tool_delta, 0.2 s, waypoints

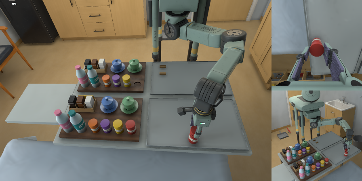R 184 694 366, 1 100 0, 14 0 99, 43. Base. Camera 804, -8 76 65, 100 10 0

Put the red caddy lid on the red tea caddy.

R500500508500500500485 B500500500
